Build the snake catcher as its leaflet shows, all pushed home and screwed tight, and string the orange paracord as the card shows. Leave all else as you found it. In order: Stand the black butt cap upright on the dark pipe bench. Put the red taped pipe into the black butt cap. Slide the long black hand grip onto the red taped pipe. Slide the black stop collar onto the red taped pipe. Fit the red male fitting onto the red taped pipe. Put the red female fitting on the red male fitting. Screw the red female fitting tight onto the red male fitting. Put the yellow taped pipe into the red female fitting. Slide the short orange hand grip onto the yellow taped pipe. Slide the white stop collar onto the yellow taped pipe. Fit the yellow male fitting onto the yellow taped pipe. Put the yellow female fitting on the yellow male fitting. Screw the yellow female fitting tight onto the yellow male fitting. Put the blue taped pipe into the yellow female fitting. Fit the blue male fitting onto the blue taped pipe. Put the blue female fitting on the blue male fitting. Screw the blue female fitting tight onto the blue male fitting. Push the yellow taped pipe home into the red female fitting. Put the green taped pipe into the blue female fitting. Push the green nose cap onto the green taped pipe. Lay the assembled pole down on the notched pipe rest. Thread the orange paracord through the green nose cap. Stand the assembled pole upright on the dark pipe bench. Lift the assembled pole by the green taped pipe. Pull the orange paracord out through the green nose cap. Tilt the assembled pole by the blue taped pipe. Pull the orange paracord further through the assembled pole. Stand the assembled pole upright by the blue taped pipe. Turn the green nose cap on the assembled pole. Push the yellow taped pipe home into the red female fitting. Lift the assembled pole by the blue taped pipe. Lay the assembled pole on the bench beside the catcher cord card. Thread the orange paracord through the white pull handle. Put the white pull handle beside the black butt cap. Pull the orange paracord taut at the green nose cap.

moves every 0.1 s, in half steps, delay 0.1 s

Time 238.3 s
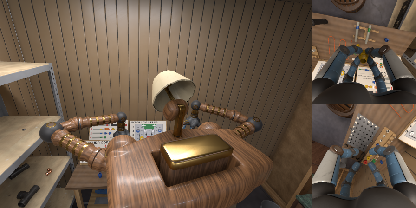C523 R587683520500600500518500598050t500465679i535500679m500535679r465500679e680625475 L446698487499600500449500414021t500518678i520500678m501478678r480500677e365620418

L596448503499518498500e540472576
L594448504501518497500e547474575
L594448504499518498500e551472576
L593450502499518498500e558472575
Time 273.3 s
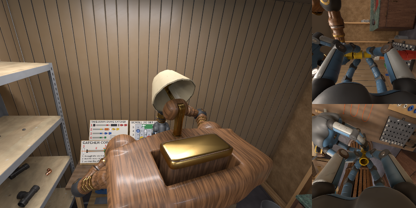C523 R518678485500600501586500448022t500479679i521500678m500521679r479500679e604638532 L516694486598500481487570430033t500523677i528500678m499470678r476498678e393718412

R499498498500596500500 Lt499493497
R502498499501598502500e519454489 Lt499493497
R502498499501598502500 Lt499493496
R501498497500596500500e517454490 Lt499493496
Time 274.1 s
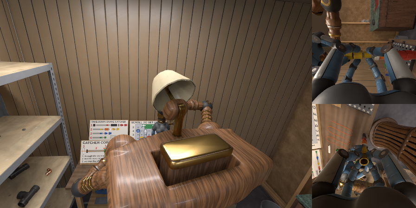C523 R518678485500600501455501411022t500479679i521500678m500521679r479500679e612616527 L516694486598500481487570430033t500523677i528500678m499470678r476498678e393718412

R501500497498600501500 Lt499493496
R501498497500600500500e510444478 Lt499493496
R502498499500600500500m498479488r520498489 Lt499493496
R502500499501600502500e510446474 Lt499493497
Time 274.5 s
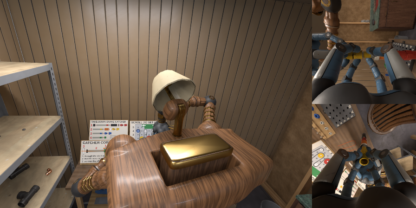C523 R518678485500600500405501468022t500479679i521500678m500521679r480500679e614603523 L516694485598500481487570430033t500523677i528500678m500470678r476498678e393718412

R501498497501602502500 Lt499493497
R501498497499602503500e506442469 Lt499493497
R501500497499596503500 Lt499493496
R502500499500586500500e502450471 Lt499493496
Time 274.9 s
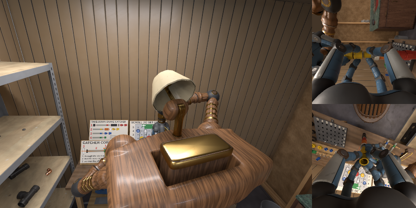C523 R518678485500600501410500544022t500479679i521500678m499521679r479500679e615590516 L516694485598500481487570430033t500523677i528500678m500470678r476498678e393718412

R501498497500580500500e502476484 Lt499493496
R501498497501558502500e504510505 Lt499493497
R502500499499524503500 Lt499493497
Lt499493497
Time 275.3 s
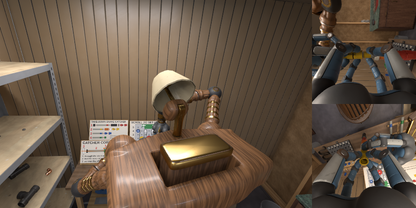C523 R518678485500600501450500586022t500479679i521500678m499521679r479500679e615584512 L516694485598500481487570430033t500523677i528500678m500470678r476498678e393718413

R501498497500500500500 Lt499493496
Lt499493496
Lt499493496
Lt499493497
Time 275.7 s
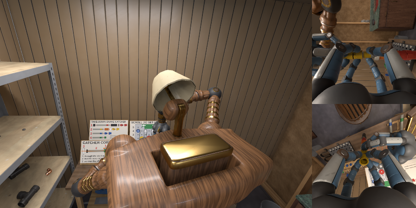C523 R518678485500600500452500588022t500479679i521500678m499521679r479500679e615584513 L516694485598500481487570430033t500523677i528500678m500470678r476498678e393718413

R502500499t500510495i486500493m500485492r515500493 Lt499493497
Rt500503499i496500498m500495498r504500498e500516511 Lt499493497
R501500497500494500500t500499500i501500500m500501500r499500500e502538523 Lt498493496
R501500497500470500500t500499500i501500500m500501500r499500500e499558531 Lt498493496
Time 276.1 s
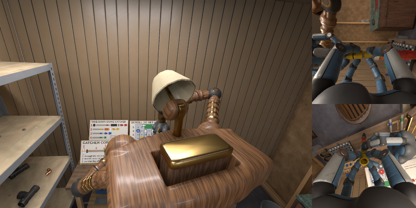C523 R518678485500600500451500587023t500479679i521500679m499521679r479500679e616586514 L516694485598500481487570430033t500523678i528500678m500470678r476498678e393718413

R502500499500450500500t500498499i502500499m500502499r498500499 Lt498493496
R502500499502442499500t500498499i502500499m500502499r498500499 Lt498493496
R501498497502430499500t500494500i506499500m500506500r494500500 Lt498493496
R500500496500412500500t500495500i506499500m501506500e494556527 Lt498493496
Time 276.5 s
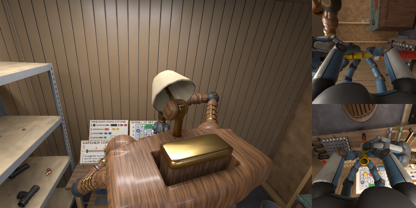C523 R518678486500600500426500567028t500476679i524500678m499523679r477499678e616596519 L516694486598500481487570430033t500523677i528500678m500470678r476498678e393718413

R500500496500402500500i504500500 Lt498493496
R501500497502400499500t500499500i501500500m501502500r498501500e489558525 Lt498493497
R501500497502404499500e488546518 Lt498493497
R500498496502412499500e491528510 Lt498493497
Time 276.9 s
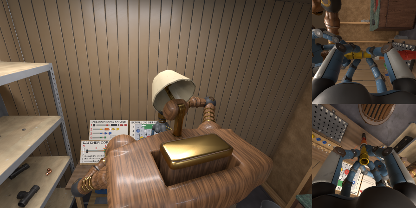C523 R518678485500600500400500502038t500471679i529500678m500529679r472499679e614609525 L516694485598500482487570430033t500523677i528500678m500470678r476498678e393718412

R500498496502416499500e491528510 Lt498493496
R501500497499414498500 Lt498493496
R501500497499408498500e485550515 Lt498493496
R499500498502406499500 Lt498493496
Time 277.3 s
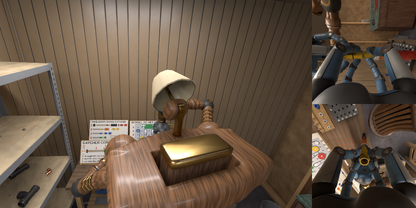C523 R518678485500600500421500438038t500471679i529500678m500529679r471500679e612617528 L516694485598500481487570430033t500523677i528500678m500470678r476498678e393718412

R501500497502404499500e483546512 Lt498493496
R501500497502404499500 Lt498493497
R501498497500404500500 Lt498493497
R501498497500404500500e484552509 Lt498493497
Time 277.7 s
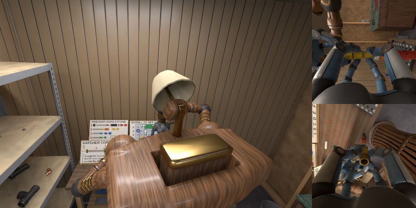C523 R518678485500600500493500400038t500471679i529500678m500529679r471500679e608631531 L516694485598500481487570430033t500523677i528500678m500470678r476498678e393718412

R501500497502406499500 Lt498493496
R501500497502406499500e481544506 Lt498493496
R500500496502404499500 Lt498493496
R501500497502404499500e482542504 Lt498493496
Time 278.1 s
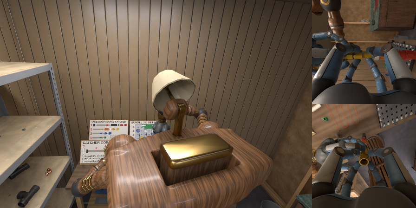C523 R518678485500600500555500416038t500471679i529500678m500529679r471500679e605639532 L516694485598500481487570430033t500523677i528500678m500470678r476498678e393718412

R501500497500404500500 Lt498493497
R501498497500404500500 Lt498493497
R501498497502406499500e477544502 Lt498493497
R501500497502408499500e480536500 Lt498493496
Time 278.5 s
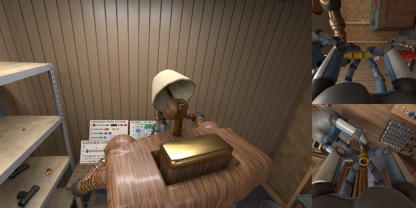C523 R518678485499600500597500476038t500471679i529500678m500529679r471500679e600649533 L516694485598500481487570430033t500523677i528500678m500470678r476498678e393718412

R501500497500408500500e490522498 Lt498493496
R501500497500416500500e499508498 Lt498493496i488492494
R503498497502450499500 Lt498493496
R503498497502484499500 Lt498493497
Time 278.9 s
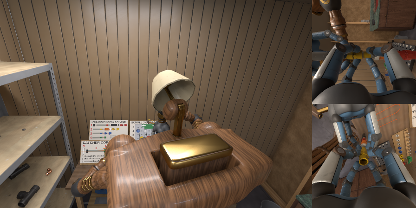C523 R518678485499600500590500543038t500471679i529500678m500529679r471500679e598653533 L516694485598500481487570430033t500523677i528500678m500470678r476498678e393718412

R501500497500498500500 Lt498493497
Lt498493497
Lt498493496
R501498497t500503500i498500500m500498500r503500500 Lt498493496
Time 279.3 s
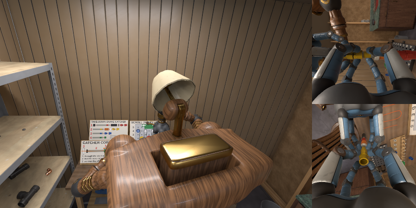C523 R518678485500600501587500550038t500471679i529500678m500529679r471500679e597654533 L516694485598500481487570430033t500523677i528500678m500470678r476498678e393718412

Rt500505500i496500500m500496500r505500500 Lt498493496
Rt500505500m500495500 Lt498493496
Rt500505500i496500500m500495500r505500500 Lt498493497
Rt500505500i496500500m500495500r505500500 Lt498493497
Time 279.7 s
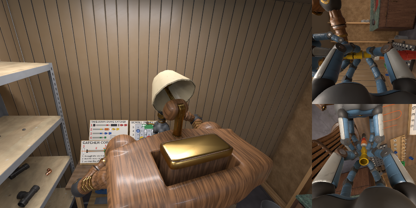C523 R518678485500600500587500550030t500476679i525500678m500525679r475500679e597653533 L516694485598500481487570430033t500523677i528500678m500470678r476498678e393718412

Rt500505500i496500500m500495500r505500500 Lt498493497
Rt500500499i496500501m500498500r501500500 Lt498493496
Rt500502499i500501500r502500499 Lt498493496
Rt500507496i493500496m500491495r510500495 Lt498493496
Rt500513494i486500491m500484491r517500491 Lt498493496
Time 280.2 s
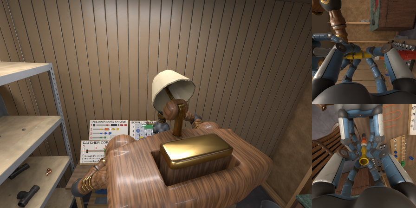C523 R518678485500600500587500550026t500478679i523500679m500523680r477500680e597653533 L516694485598500481487570430033t500523677i528500678m500470678r476498678e393718412

Ri486500492 Lt498493497
Ri487500493 Lt498493497
Rr515499492 Lt498493497
Lt498493496
Lt498493496
Lt498493496
Lt498493497
R501498497500506500500 Lt498493497
R501498497500542500500 Lt498493497
R502498499500578500500e522464499 Lt498493496
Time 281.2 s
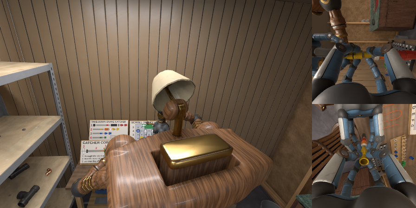C523 R518678485500600500588500548023t500479679i521500678m500522679r479500679e597653533 L516694485598500481487570430033t500523677i528500678m500470678r476498678e393718412

R502498499500592500500t500512494i485500492m499483491r517499491 Lt498493496
R501498497501596502500t500514493i484500491m499481490r519499490 Lt498493496
R502498499501598502500t500515492i482500490m499480489r521499488e525458498 Lt498494497
R502498499500596500500 Lt498494497
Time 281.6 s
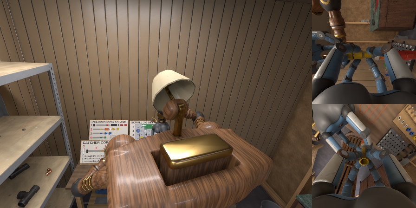C523 R518678485500600500599500484022t500480679i521500678m500521679r479501679e601645533 L516694485598500481487570430033t500523677i528500678m500470678r476498678e393718412

R502498499500596500500 Lt498493497
R502498499501596502500e524458494 Lt498493497
R502498499501596502500 Lt498493497i489492495
R501498497500596500500e521454493 Lt498493496
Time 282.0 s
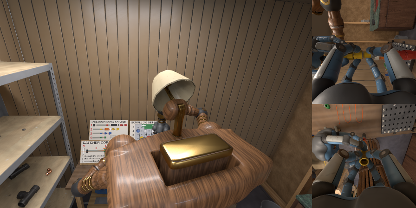C523 R518678485500600501561501421022t500480679i521500678m500521678r479501679e606635532 L516694486598500481487570430033t500523677i528500678m500470678r476498678e393718412

R501498497498596501500 Lt498493496
R502498499501596502500 Lt498493496m508511495
R502498499501596502500e518454487 Lt498494497
R502498499500596500500 Lt498494497
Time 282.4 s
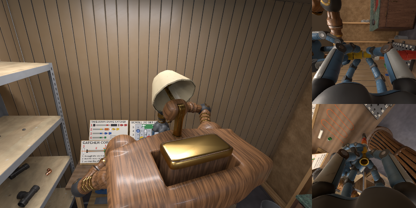C523 R518678485500600501492501400022t500480679i521500678m500522678r479501679e610625530 L516694485598500481487570430033t500523677i528500678m500470678r476498678e393718413

R503498497498596501500e518454486 Lt498494497
R501498497498596501500 Lt498493497
R502498499500598500500e513446481 Lt498493497
R501498497500600500500 Lt498493497
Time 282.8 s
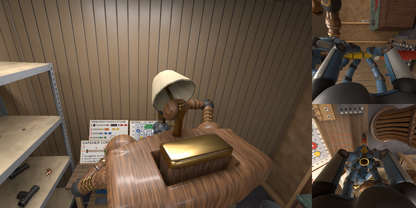C523 R518678485500600500426500432022t500480679i521500678m500522679r479501679e613613526 L516694485598500481487570430033t500523677i528500678m500470678r476498678e393718412

R501498497501600502500e512446477 Lt498493497
R501500497501600502500 Lt498493497
R503500497500600500500e506444475 Lt498493496
R503498497498600501500 Lt498493496
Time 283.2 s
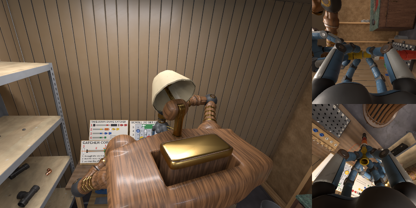C523 R518678485500600501400500503022t500480679i521500678m501521678r479501679e615600521 L516694486598500481487570430033t500523678i528500678m500470678r476498678e393718413

R501498497499600503500e508442468 Lt498493496
R501498497501598502500 Lt498494497
R501498497500590500500e499446468 Lt498494497
R501498497500584500500i481500490m498479489e500476485 Lt498493497
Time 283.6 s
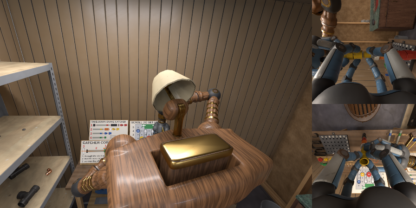C523 R518678485500600501431500572022t500480679i521500678m501521678r479501679e615586514 L516694486598500481487570430033t500523677i528500678m500470678r476498678e393718412

R501498497501560502500e502508505 Lt498493497
R502498499501526502500 Lt498493497
Lt498493496
Rt500512494i484500492m498482491r517499491 Lt498493496
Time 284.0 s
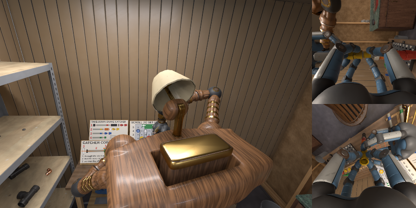C523 R518678485500600501469499595022t500480679i521500678m500521679r479501679e615584513 L516694486598500481487570430033t500523678i528500678m500470678r476498678e393718412

Rt500510495i488500494m498486493r514499493 Lt498493496
Rt500505498i494500497m499493497r507499497e501514508 Lt498493497
R501500497500498500500t500500499i499500500m501500500r501500500e500526515 Lt498494497
R502500499500482500500t500499500i501500500m500501500r499500500e500550529 Lt498494497
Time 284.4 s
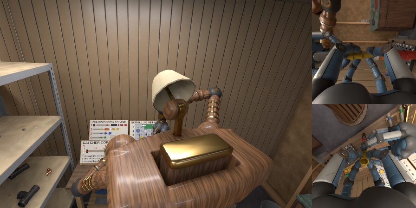C523 R518678485500600501468499595023t500479679i522500678m500522679r479500679e616585513 L516694485598500481487570430033t500523677i528500678m500470678r476498678e393718413

R502500499500458500500t500499499i501500499m500502499r499500499 Lt498493496
R502500499500444500500t500499499i502500499m500502499r498500499 Lt498493496
R501500497502436499500t500497499i503499499m500503499r497501499 Lt498493496
R500500496502422499500t500493500i507499500m500505500r494501500 Lt498493497
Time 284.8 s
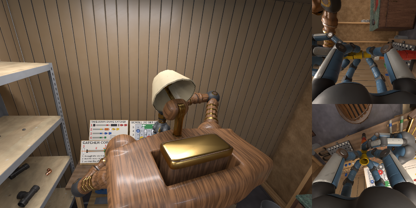C523 R518678485499600500444500583027t500477679i524500678m500524679r477500679e616595519 L516694486598500482487570430033t500523677i528500678m500470678r476498678e393718412

R498500496501406497500t500494500r495500500e491556528 Lt498493497
R499498498499400498500i503500501 Lt498493497
R499498498500400500500t500499500e490558522 Lt498493496
R501500497502408499500t500501500e489540516 Lt498493496
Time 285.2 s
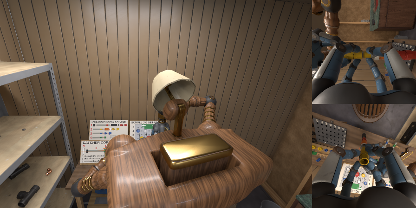C523 R518678485500600500402500519038t500471678i530500678m500528679r472500678e614610525 L516694485598500482487570430033t500523678i528500678m500470678r476498678e393718412

R501500497502416499500e491524509 Lt498493496
R500500496502416499500 Lt498493497
R501498497502410499500e489544514 Lt498493497
R501500497500406500500 Lt498493497
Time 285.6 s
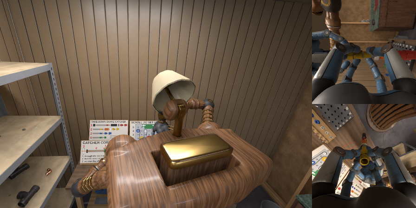C523 R518678485500600500408500461038t500472678i529500679m500529679r472500678e613615527 L516694485598500481487570430033t500523677i528500678m500470678r476498678e393718412

R501500497500404500500e486550513 Lt498493496
R501500497502404499500 Lt498493496
R501498497502404499500 Lt498493496
R501498497502404499500e483550510 Lt498493497
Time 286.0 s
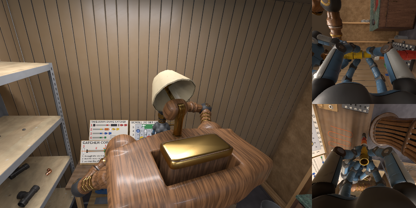C523 R518678485499600500459500409038t500472678i529500679m500529679r472500678e610626530 L516694486598500481487570430033t500523677i528500678m500470678r476498678e393718412

R501500497502406499500 Lt498493497
R501500497502406499500e481544506 Lt498493497
R501500497502404499500 Lt498493496
R501500497502404499500e480546504 Lt498493496
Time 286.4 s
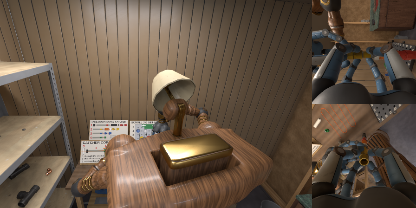C523 R518678485500600500531500405038t500472678i529500679m500529679r472500679e606637532 L516694485598500482487570430033t500523678i528500678m500470678r476498678e393718412

R501500497502420499500 Lt498493496
R501498497500458500500 Lt498493497
R501498497500488500500 Lt498493497
Lt498493497
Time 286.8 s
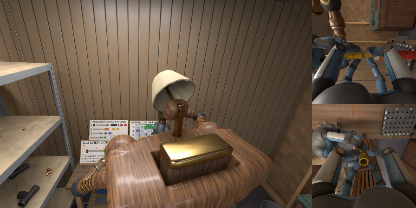C523 R518678485499600500577501436038t500472678i529500679m500529679r472500679e603645533 L516694485598500481487570430033t500523677i528500678m500470678r476498678e393718412

Lt498493496
Rt500504500i496500500m500496500r504500500e504492498 Lt498493496
Ri495500500e508480499 Lt498493496
Rt500504500m500496500r504500500e510482498 Lt498493496
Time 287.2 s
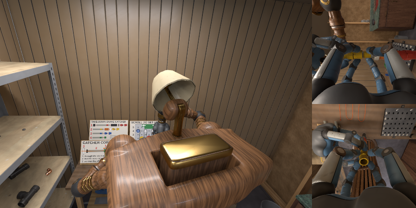C523 R518678485500600500577501436036t500472678i529500679m500528679r472500679e603644533 L516694485598500481487570430033t500523677i528500678m500470678r476498678e393718412

Rt500504500i495500500m500495500r505500500 Lt498493496
Rt500504500i495500500m500495500 Lt498493497
Rt500504500i495500500m500495500r505500500 Lt498493497
Rt500499500i498500500m500500499r499500500 Lt498493497
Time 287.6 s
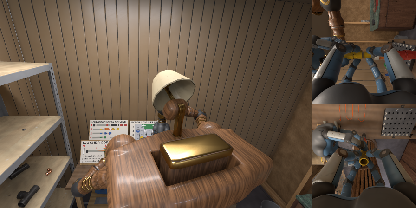C523 R518678485500600500577501436027t500477679i523500679m500523679r477500679e604641532 L516694485598500482487570430033t500523677i528500678m500470678r476498678e393718412

Rt500504498i493500496m500492496r508500496 Lt498493496
Rt500510495i486500492m500485492r515500492 Lt498493496
Rt500515492i480500488m500479488r522500488 Lt498493496
Rt500512493i483500490m500482490r519500489 Lt498493497
Rt500508495i487500493m500486493r515500492e510486498 Lt498493497
Re510476498 Lt498493497
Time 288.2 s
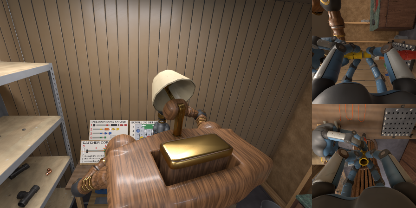C523 R518678485500600500577500436023t500479678i521500678m500522678r478500678e604641532 L516694485598500481487570430033t500523677i528500678m500470678r476498678e393718412

Rr514500493 Lt498493496
Lt498493496
Lt498493496
Lt498493496
R501498497500516500500 Lt498493497
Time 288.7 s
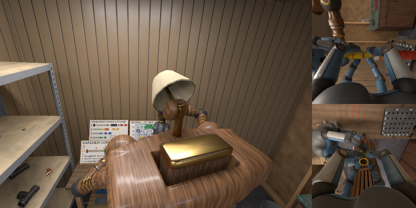C523 R518678485500600500577500436023t500479678i521499678m500522678r478500678e605638532 L516694485598500482487570430033t500523677i528500678m500470678r476498678e393718412

R501498497500554500500e511470495 Lt498493497
R501500497500586500500t500509496m498486493r515500492 Lt498493497
R503500497500598500500t500511495i485502492m498484492r517500491e523454492 Lt498493496
R503498497501600502500t500512493i482502490m498482490r519499489 Lt498493496
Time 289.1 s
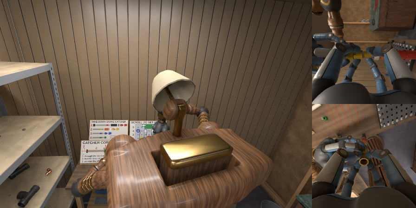C523 R518678485500600500539500408023t500479678i521499678m501521678r478500678e607633531 L516694485598500481487570430033t500523678i528500678m500470678r476498678e393718412

R501498497501598502500t500513493m498481490r520499489 Lt498493496
R501498497500598500500m498480489e517450488 Lt498493497
R501498497500600500500i481501489 Lt499495498i491493496m507509496r511508495
R500498496500600500500e513448485 Lt499496498i493494497m506507497r508507496
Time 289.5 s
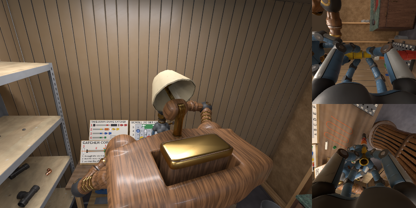C523 R518678485500600501464501407023t500479678i521499678m501521678r478500678e611621529 L516694485598500481487570430033t500523677i528500678m500470678r476498678e393718412

R501498497501598502500 Lt499496498r509508496
R501498497501598502500e514452483 Lt499495497i491494496m506508496r510508495
R501498497498598501500e513446479 Lt499496498i493494497m506507497r509507496
R501498497498598501500 Lt499496498
